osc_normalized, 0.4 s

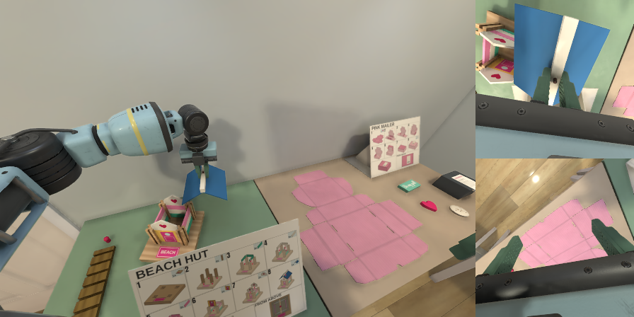R 324 -468 333, 1 -1 -100, 1 100 -1, 110. L 558 167 268, 0 -1 -100, 21 -98 1, 15. Base. Head 5 38. Camera 157 8 662, 79 7 -62, 9 -100 0

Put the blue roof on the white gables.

[0.000, 0.000, 0.000, 0.000, 0.000, 0.000, -1.00, -0.348, 0.497, 0.019, -0.001, 0.003, -0.122, 1.00, 0.000, 0.000, 0.000, 0.000, 0.000]
